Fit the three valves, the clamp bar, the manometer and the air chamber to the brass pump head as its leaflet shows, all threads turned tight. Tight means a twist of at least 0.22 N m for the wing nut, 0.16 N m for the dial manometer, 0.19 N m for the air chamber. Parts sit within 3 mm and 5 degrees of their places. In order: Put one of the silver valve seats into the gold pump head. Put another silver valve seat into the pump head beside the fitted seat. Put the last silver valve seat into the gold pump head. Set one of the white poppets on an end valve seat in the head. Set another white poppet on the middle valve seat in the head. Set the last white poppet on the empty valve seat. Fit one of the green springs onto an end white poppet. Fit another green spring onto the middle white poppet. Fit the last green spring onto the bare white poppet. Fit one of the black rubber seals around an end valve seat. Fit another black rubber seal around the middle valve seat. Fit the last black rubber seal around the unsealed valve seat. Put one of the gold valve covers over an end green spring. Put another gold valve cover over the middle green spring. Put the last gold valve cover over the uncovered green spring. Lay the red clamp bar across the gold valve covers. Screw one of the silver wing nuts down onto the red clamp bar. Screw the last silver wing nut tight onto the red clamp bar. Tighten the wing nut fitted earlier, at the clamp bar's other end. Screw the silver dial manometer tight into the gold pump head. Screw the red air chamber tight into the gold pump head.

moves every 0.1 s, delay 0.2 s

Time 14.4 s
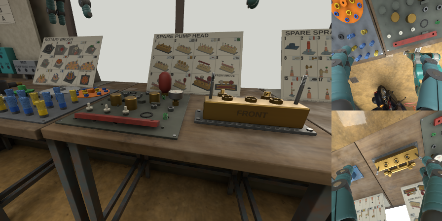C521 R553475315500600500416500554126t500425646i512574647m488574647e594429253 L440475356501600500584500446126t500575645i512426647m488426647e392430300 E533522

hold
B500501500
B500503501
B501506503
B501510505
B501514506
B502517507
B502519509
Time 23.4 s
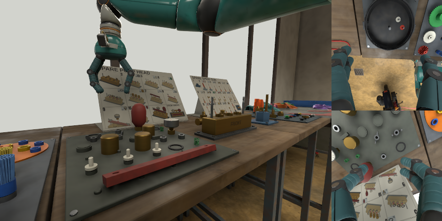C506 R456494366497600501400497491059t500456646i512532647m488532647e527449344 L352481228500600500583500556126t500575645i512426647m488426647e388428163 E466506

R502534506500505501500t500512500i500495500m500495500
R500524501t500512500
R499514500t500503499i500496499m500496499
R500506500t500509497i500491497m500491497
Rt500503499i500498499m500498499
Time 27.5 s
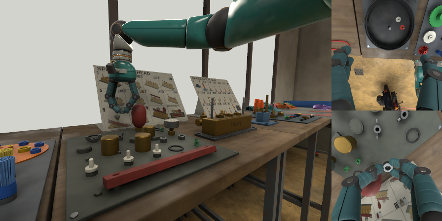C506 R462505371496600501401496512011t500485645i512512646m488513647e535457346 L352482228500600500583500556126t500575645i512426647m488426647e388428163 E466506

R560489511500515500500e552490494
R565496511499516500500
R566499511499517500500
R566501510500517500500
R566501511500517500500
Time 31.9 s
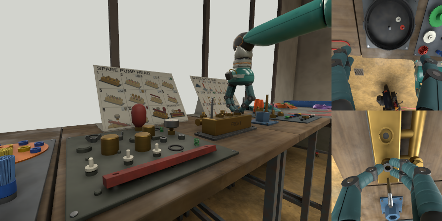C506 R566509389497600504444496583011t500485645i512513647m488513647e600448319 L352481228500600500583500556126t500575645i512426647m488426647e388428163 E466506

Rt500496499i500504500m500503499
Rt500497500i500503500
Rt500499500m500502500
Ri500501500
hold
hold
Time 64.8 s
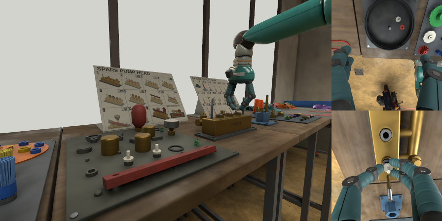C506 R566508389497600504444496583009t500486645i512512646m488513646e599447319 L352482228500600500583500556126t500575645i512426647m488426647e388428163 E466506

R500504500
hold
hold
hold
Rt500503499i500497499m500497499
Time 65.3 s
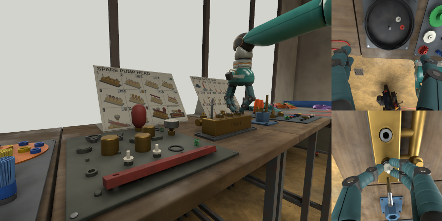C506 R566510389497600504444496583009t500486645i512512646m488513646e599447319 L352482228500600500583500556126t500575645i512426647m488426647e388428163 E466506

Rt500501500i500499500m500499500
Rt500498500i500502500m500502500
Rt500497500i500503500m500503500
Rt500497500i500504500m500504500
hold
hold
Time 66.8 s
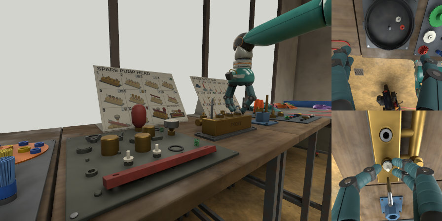C506 R566509389497600503444496583019t500481646i512518647m488518647e599447319 L352482228500600500583500556126t500575645i512426647m488426647e388428163 E466506

R480472483500502500500
R471474474499502500500t500496500i500504500m500504500
R461479466499503500500
R454484461500504500500
R451489459500504500500
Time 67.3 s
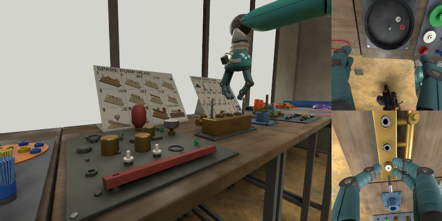C506 R560497384498600504445496584020t500481646i512518647m488518647e600445318 L352482228500600500583500556126t500575645i512426647m488426647e388428163 E466506

R450493459499504501500
R450496459499505501500
R450498458500505500500
R450500458500505500500e475512526
R450501459499505501500e469512528
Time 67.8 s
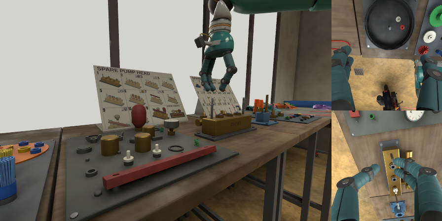C506 R535490363498600504451496587027t500477646i512521647m488522647e597447322 L352482228500600500583500556126t500575645i512426647m488426647e388428163 E466506

R450503458499505501500
R451506458499504500500
R451509459499504501500
R451513460499505501500
R454520462500504500500
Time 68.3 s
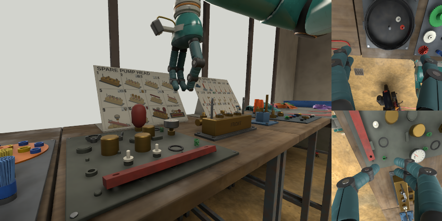C506 R505491338499600504459496591027t500477646i512521647m488522647e578454338 L352482228500600500583500556126t500575645i512426647m488426647e388428163 E466506

R459525466500503500500
R469531473499503501500
R478534482499503501500
R488531490
R495525496
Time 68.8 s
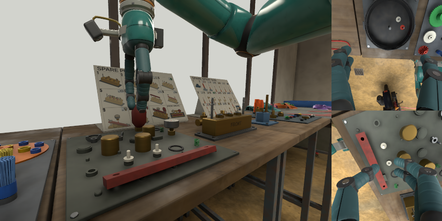C506 R484501320499600504465496594027t500477646i512521647m488522647e550463347 L352482228500600500583500556126t500575645i512426647m488426647e388428163 E466506

R499516499
R500509500
R500504500
hold
hold
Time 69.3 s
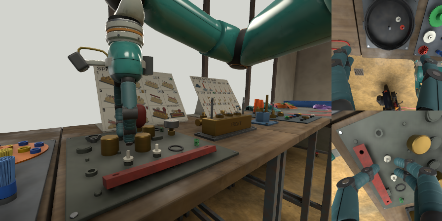C506 R479514316499600503467496594027t500477646i512521647m488522647e546469347 L352482228500600500583500556126t500575645i512426647m488426647e388428163 E466506

R501504500t500501500i500499500m500499500e503497500
R501510501t500504499i500497499m500496499e501501499
R500515501t500503500i500497500m500497500
R500518500t500503499i500497499m500497499
R500517500t500499500i500501500m500500501
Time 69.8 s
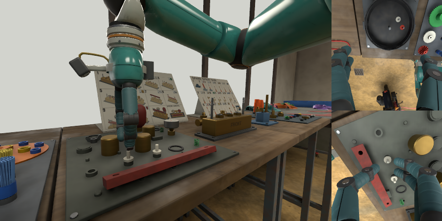C506 R480516317499600503467496594026t500478645i512521647m488521647e547469347 L352482228500600500583500556126t500575645i512426647m488426647e388428163 E466506

R500514500t500499500i500499500m500500501
R500510500t500499500i500500501m500501500
R500507500m500500499
hold
hold
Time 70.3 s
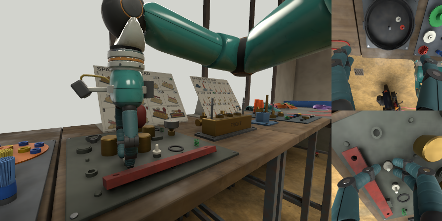C506 R479524317499600503467497594022t500480645i512519647m488519647e547474347 L352482228500600500583500556126t500575645i512426647m488426647e388428163 E466506

Rt500503500i500495499m500496500
Rt500504500i500494499
Ri500494499
Rt500504500i500495500m500496500
Rt500504500i500496500m500496500
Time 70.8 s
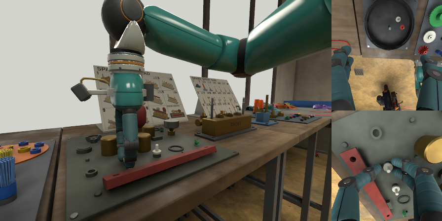C506 R479525317499600503467496594018t500482645i512516647m488517646e547474347 L352482228500600500583500556126t500575645i512426647m488426647e388428163 E466506

Ri500501500m500496500
Rt500499500m500496500
Rt500501499i500497499m500499499
Rt500505498i500494498m500497498
Rt500504499i500495499m500499499
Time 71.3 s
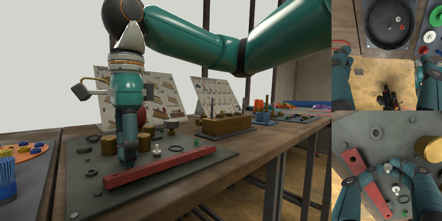C506 R479525317499600503467496594012t500485645i512514647m488513647e547474347 L352482228500600500583500556126t500575645i512426647m488426647e388428163 E466506

Rt500504499m500498499
Rt500504499
hold
hold
R501494500
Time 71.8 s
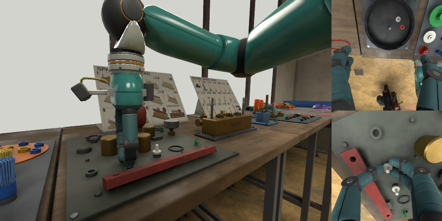C506 R479525317499600503467496594010t500485645i512512647m488513646e547474347 L352482228500600500583500556126t500575645i512426647m488426647e388428163 E466506

R501485500
R502474502m500497499
R506466505500499500500
R514460512500497500500
R523457521500497500500
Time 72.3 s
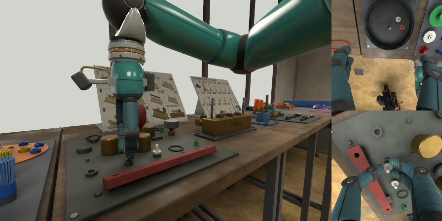C506 R480519317498600503467496594010t500486645i512512647m488513646e548471347 L352482228500600500583500556126t500575645i512426647m488426647e388428163 E466506

R534460530500496499500
R542466536500496499500
R547474539500496500500t500504498i500495498
R548481542500495500500
R550486543500495500500
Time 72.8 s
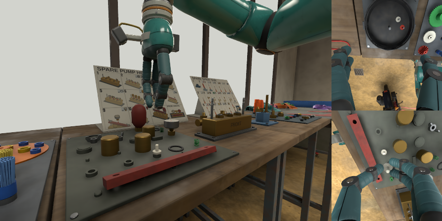C506 R494498329498600503461496592010t500486645i512512647m488513646e566459343 L352482228500600500583500556126t500575645i512426647m488426647e388428163 E466506

R550490543500495499500t500505498
R550493544501494499500
R551496544501494500500m500496499
R551498544500495500500i500495498
R550500544500495499500
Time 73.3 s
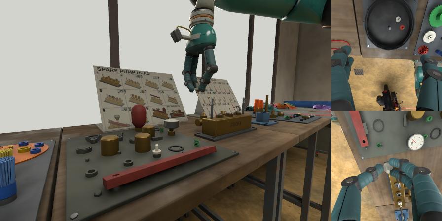C506 R521491352498600503453496588010t500486645i512512646m488513646e591451328 L352482228500600500583500556126t500575645i512426647m488426647e388428163 E466506

R548506542501495499500
R544513538501496500500
R535520530501497500500
R525526522
R513528512501498499500
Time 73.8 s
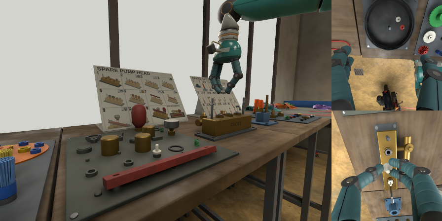C506 R547493375497600503446496584009t500486645i512512646m488512646e599445319 L352482228500600500583500556126t500575645i512426647m488426647e388428163 E466506

R505526505
R501519501
R500511500500500500500
hold
hold
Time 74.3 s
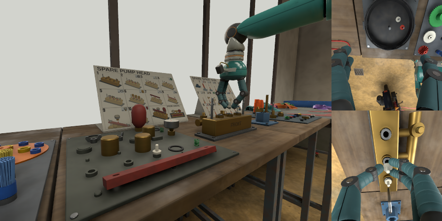C506 R555505381497600503444496583009t500486645i512512646m488512646e600446318 L352482228500600500583500556126t500575645i512426647m488426647e388428163 E466506

R500500500
hold
R500501500
hold
R500502500
R500503500
R500505500
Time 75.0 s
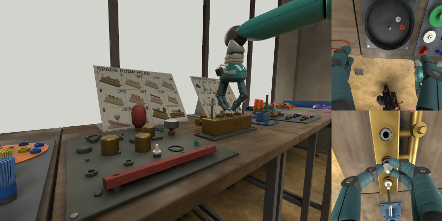C506 R554507381497600503444496583009t500486645i512512646m488512646e600446318 L352482228500600500583500556126t500575645i512426647m488426647e388428163 E466506

R500506500
R500505500
hold
R499501500
hold
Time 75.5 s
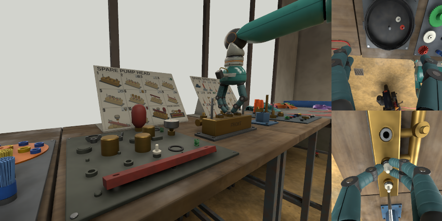C506 R555510381497600503444496583009t500486645i512512646m488512646e600446319 L352482228500600500583500556126t500575645i512426647m488426647e388428163 E466506

R500500500
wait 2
Rt500503499i500497499m500498499
Rt500501500i500499500m500499500
Rt500498500i500502500m500502500
Rt500497500i500503500m500503500
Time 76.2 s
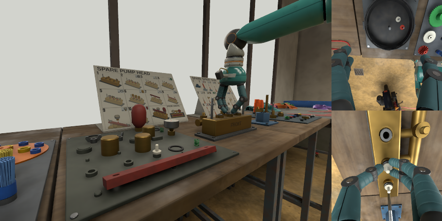C506 R554510381497600503444496583010t500486645i512512646m488512646e600446319 L352482228500600500583500556126t500575645i512426647m488426647e388428163 E466506

Rm500503500
Ri500502500
Ri500503500m500502500
Rt500499500m500502500
Rm500502500
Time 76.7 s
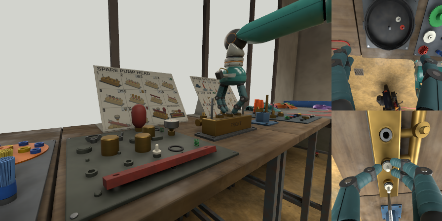C506 R554510381497600503444496583015t500483645i512515646m488515646e600446319 L352482228500600500583500556126t500575645i512426647m488426647e388428163 E466506

hold
Ri500501500
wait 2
R500493500
R499486499500501500500
R496477496500503500500
R492472492500505500500
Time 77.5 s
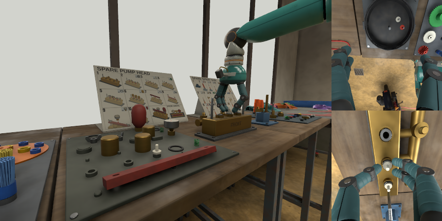C506 R554508381497600503444496583019t500482645i512518647m488517646e600446318 L352482228500600500583500556126t500575645i512426647m488426647e388428163 E466506

R483471484500508500500
R473473476500510500500t500496500i500504500m500504500
R463479467499513500500
R456485461499516500500
R452491458500518500500
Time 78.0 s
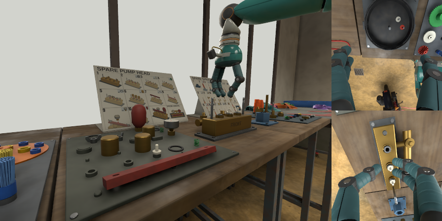C506 R545494373498600504456495590022t500480645i512519647m488519646e599445318 L352482228500600500583500556126t500575645i512426647m488426647e388428163 E466506

R451495458500519500500e483512521
R451499457499519500500
R451501457499520501500
R452507457499520501500
R453511458500519501500
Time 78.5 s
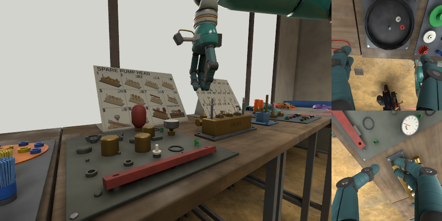C506 R519490350500600504487496599027t500478645i512522647m488521646e591450328 L352482228500600500583500556126t500575645i512426647m488426647e388428163 E466506

R456518461500517500500
R461525465499516500500e458513520
R470532473499513501500
R479535481499510501500
R488534490499507501500
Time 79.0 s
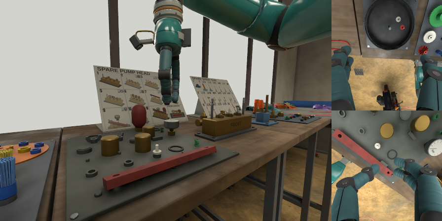C506 R496500329501600504519496598027t500478645i512522647m488521646e569458342 L352482228500600500583500556126t500575645i512426647m488426647e388428163 E466506

R494528496500504500500
R499519498500502500500
R500511499
hold
hold
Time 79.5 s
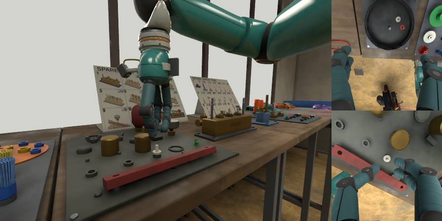C506 R492514325501600503528496596027t500478645i512522647m488521646e562466345 L352482228500600500583500556126t500575645i512426647m488426647e388428162 E466506

hold
R500505500t500501500i500499500m500499500
R500510500t500504499i500496499m500497499
R500515500500499500500t500501500i500499500m500499500
R500517500t500503499i500497499m500497499
R500517500t500499500i500500501m500501500
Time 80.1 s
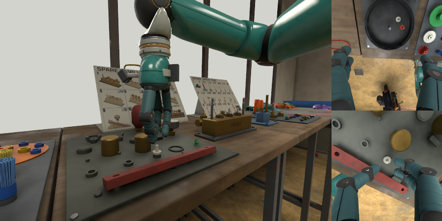C506 R492517325501600503528496596025t500479645i512521646m488521646e563468345 L352482228500600500583500556126t500575645i512426647m488426647e388428163 E466506

R501514499t500503500i500497500m500498500
R500510500t500504499i500496499m500497499
R500507500t500500501i500499500m500499501
Ri500501500
hold
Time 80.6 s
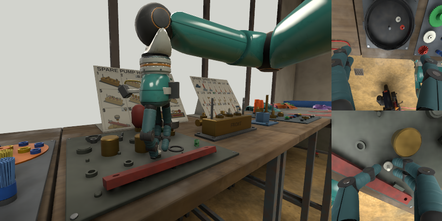C506 R492525325501600503527497596019t500482644i512518646m488518646e563471345 L352482228500600500583500556126t500575645i512426647m488426647e388428162 E466506

Rt500503500i500497500m500497500
Rt500504500m500495500
Rt500504500i500496500m500495500
Rt500504500i500496500m500495500
Rt500504500i500496500m500495500
Rt500499500i500496500m500495500
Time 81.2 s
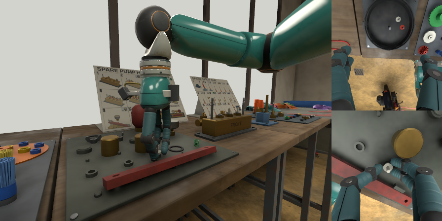C506 R492525325501600503527496596014t500484645i512515646m488515647e563472345 L352482228500600500583500556126t500575645i512426647m488426647e388428163 E466506

Rt500501499i500499499m500498499
Rt500505498i500497499m500497498
Rt500508497i500497498m500496497
hold
Rt500506498i500496499
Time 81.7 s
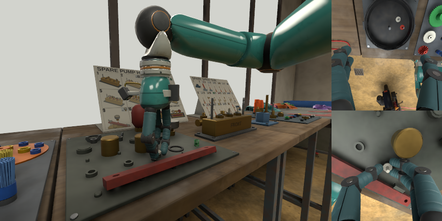C506 R492525325501600504527496596011t500485645i512513646m488512647e563472345 L352482228500600500583500556126t500575645i512426647m488426647e388428162 E466506

Rm500496499
Ri500495499
R500499500i500495498
R500493500
R500486501500499500500
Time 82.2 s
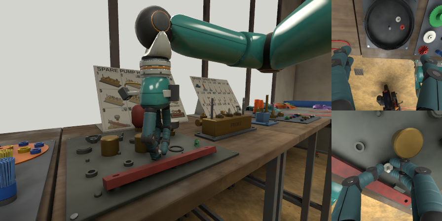C506 R492525325501600503527496596009t500487645i512513647m488512646e563472345 L352482228500600500583500556126t500575645i512426647m488426647e388428163 E466506

R501476502500497500500
R504466503500494500500
R509458508500491500500
R515455514500488500500
R523457522500486500500
